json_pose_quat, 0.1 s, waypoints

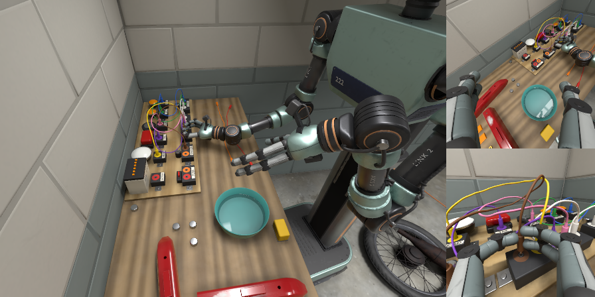R 591 -401 80, 82 -57 -6, -57 -82 2, 3, tips 0 -11 129, 12 8 130, -12 10 131. L 499 116 362, 56 -56 -61, -79 -57 -22, 126, tips 0 75 145, 12 -74 147, -12 -74 147. Base. Camera 696 437 710, -25 -69 -67, -95 32 2
{"right": {"position": [0.591, -0.401, 0.080], "rotation": [0.212, 0.697, -0.214, 0.650], "gripper": 0.003, "thumb": [0.000, -0.011, 0.129], "index": [0.012, 0.008, 0.130], "middle": [-0.012, 0.010, 0.131]}, "left": {"position": [0.499, 0.116, 0.362], "rotation": [0.110, 0.775, -0.452, 0.427], "gripper": 0.126, "thumb": [0.000, 0.075, 0.145], "index": [0.012, -0.074, 0.147], "middle": [-0.012, -0.074, 0.147]}, "base": [0.000, 0.000, 0.000]}

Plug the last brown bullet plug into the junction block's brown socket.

{"right": {"position": [0.591, -0.402, 0.069], "rotation": [0.212, 0.699, -0.212, 0.649], "gripper": 0.000, "thumb": [0.000, 0.011, 0.112], "index": [0.012, -0.010, 0.118], "middle": [-0.012, -0.010, 0.118]}, "left": {"position": [0.498, 0.116, 0.363]}, "base": [0.000, 0.000, -0.001]}
